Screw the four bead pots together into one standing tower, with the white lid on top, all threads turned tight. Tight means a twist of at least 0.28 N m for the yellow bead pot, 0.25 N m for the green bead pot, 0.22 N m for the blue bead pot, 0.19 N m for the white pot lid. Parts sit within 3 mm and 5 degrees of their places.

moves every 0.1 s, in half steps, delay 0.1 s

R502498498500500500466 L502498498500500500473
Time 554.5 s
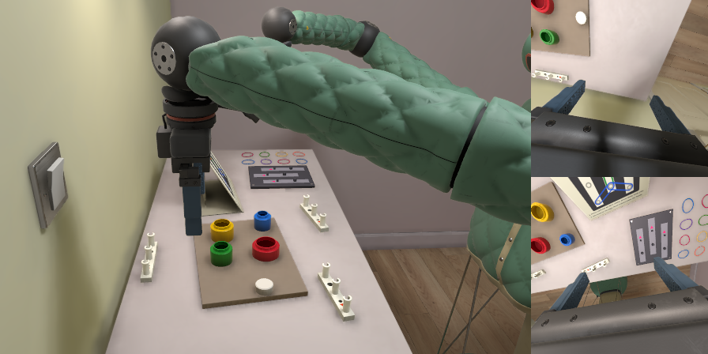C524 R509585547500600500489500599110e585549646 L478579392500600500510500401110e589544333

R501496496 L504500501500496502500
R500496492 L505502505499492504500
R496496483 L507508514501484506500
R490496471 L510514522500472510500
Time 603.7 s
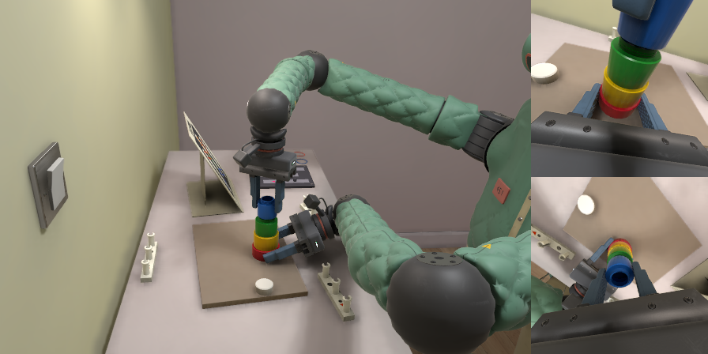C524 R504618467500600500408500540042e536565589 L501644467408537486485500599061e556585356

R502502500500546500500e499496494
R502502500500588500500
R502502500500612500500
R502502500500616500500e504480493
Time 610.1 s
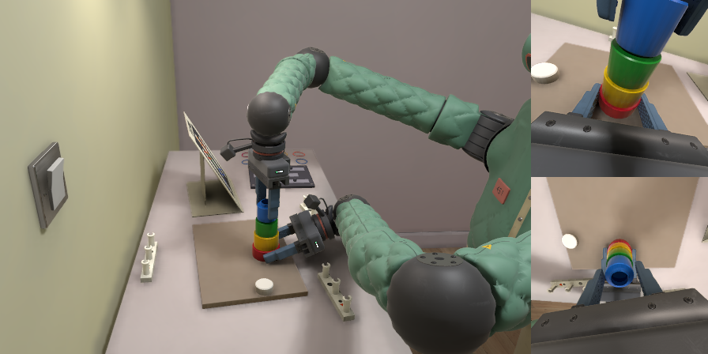C524 R504619467500600500450500587052e537562589 L502644467408537486485500599061e556585356

R502496500500470500500
hold
R502496500500500500486
hold
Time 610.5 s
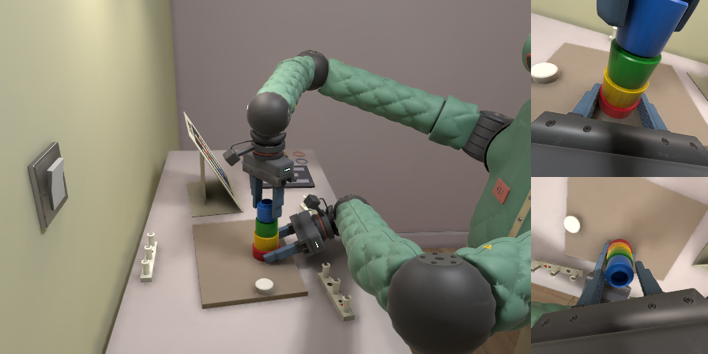C524 R504619467500600500432500573052e536564589 L501644467408537486485500599061e556585356

hold
hold
hold
R502498500500500500495
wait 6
R502500500500544500500
R502500500500588500500e501488494
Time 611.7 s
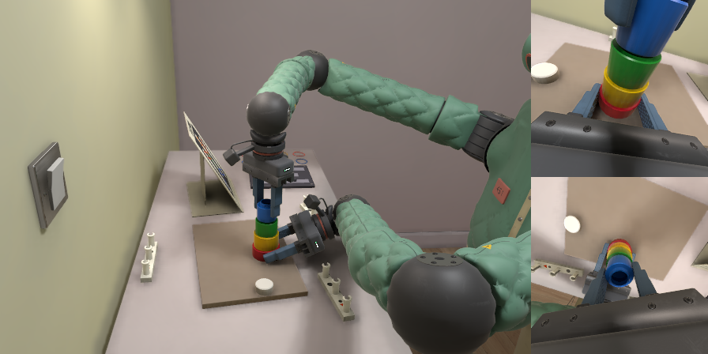C524 R504619467500600500432500573042e536564589 L501644467408537486484500599061e556585356

R502500500500608500500
R502500500500608500500
R502500500500608500500e504480491
R502500500500608500500
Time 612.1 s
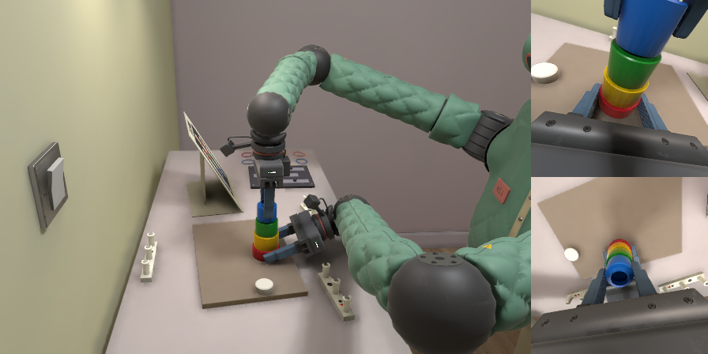C524 R504619467500600500495500600042e537560589 L501644467408537486485500599061e556585356

R502500500500608500500
R502500500500608500500e504478491
R502500500500610500500
R502500500500610500500e506474489
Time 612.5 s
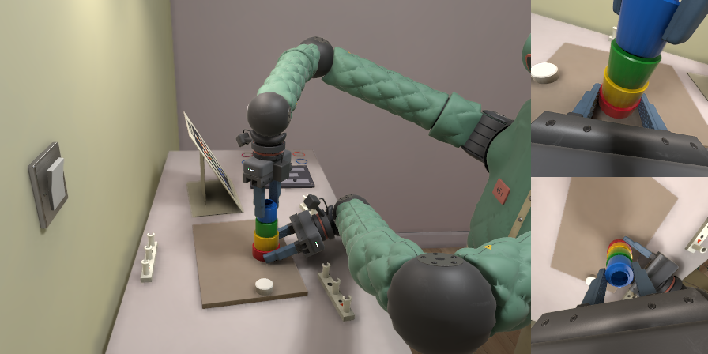C524 R504619467500600500566500575042e539554588 L501644467408537486485500599061e556585356

R502500500500608500500
R502500500500610500500e507472485
R502500500500608500500
R502500500500608500500
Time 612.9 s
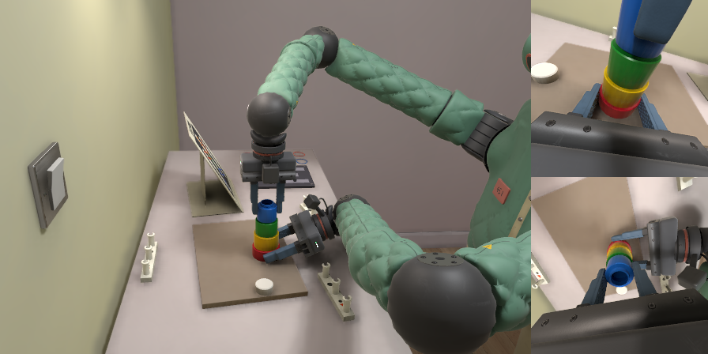C524 R504619467500600500600500506042e542546587 L501644467408537486485500599061e556585356

R502500500500608500500e508470481
R502500500500608500500
R502502500500608500500
R502502500500610500500e511468478
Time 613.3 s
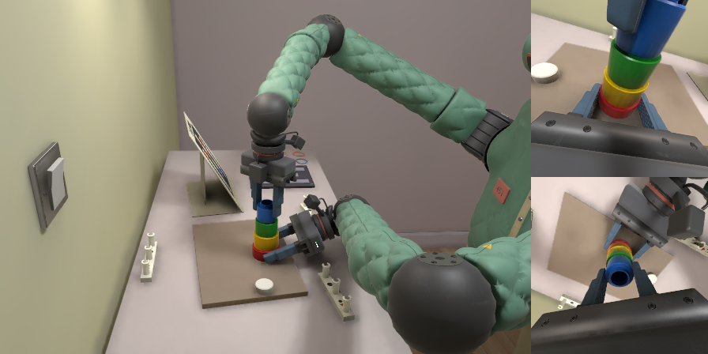C524 R504619467500600500575500434042e545538584 L501644467408537486485500599061e556585356

R502502500500608500500
R502502500500606500500
R502502500500608500500e513466470
R502502500500606500500
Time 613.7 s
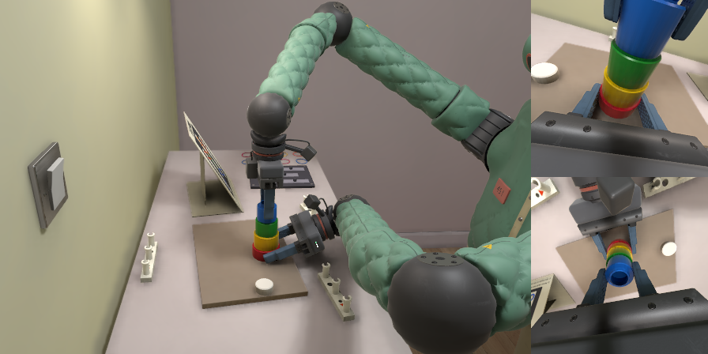C524 R504620467500600500505500400042e549530581 L501644467408537486485500599061e556585356

R502502500500608500500
R502502500500608500500e518462463
R502502500500610500500
R502502500500606500500
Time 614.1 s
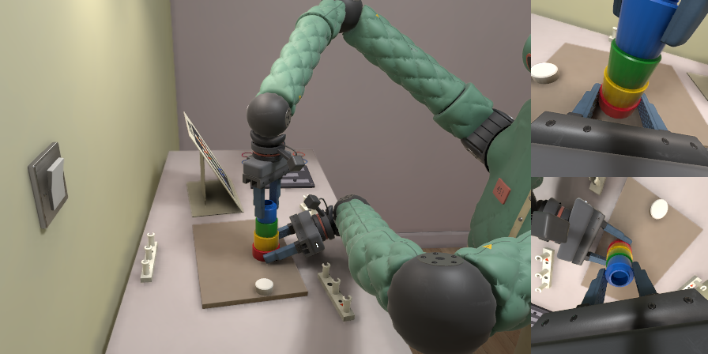C524 R504620467500600500433500426042e554520575 L501644467408537486485500599061e556585356

R502502500500608500500e521458449
R502502500500606500500
R502502500500594500500
R502502500500574500500
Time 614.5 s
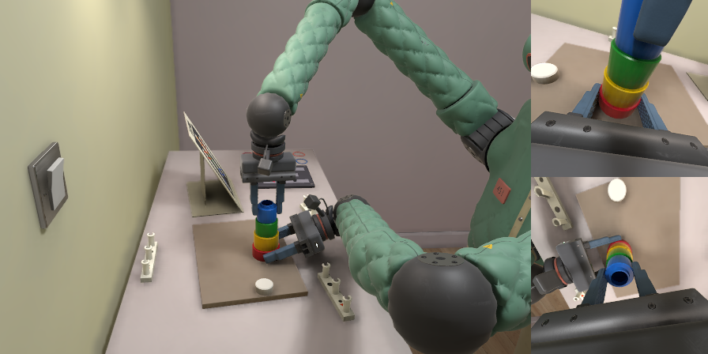C524 R504620467500600500400500492042e561509566 L501644467408537486485500599061e556585356

R502502502500546500500
hold
hold
hold
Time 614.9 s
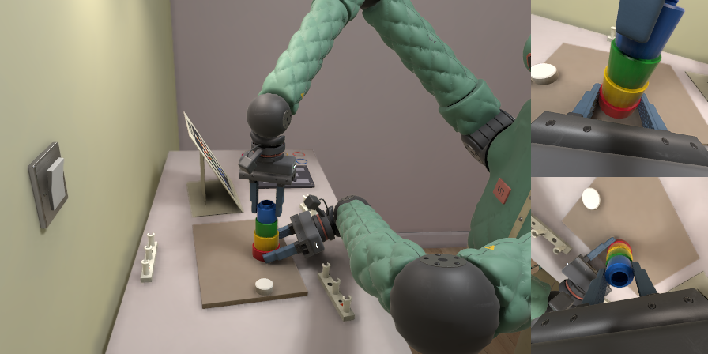C524 R504620467500600500403500526042e565505562 L501644467408537488486500599061e556585355

R502500500500502500516
hold
hold
hold
R504490501500490500500
